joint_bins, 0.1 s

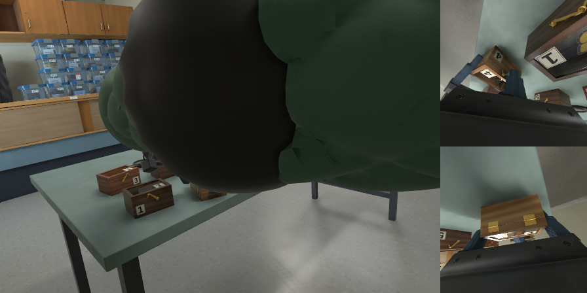R joints 77 -5 -73 38 94 -59 -44, 1040 272 32, 15 63 -77, -97 23 -1, 100. L joints 89 36 -97 53 119 -68 -51, 1056 329 51, 13 -46 -88, 89 45 -10, 0. Torso joints 568. Camera 423 628 298, 81 -53 -24, -57 -82 -9

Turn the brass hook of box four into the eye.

128 128 128 128 128 128 128 213 129 129 129 128 128 126 128 1 128
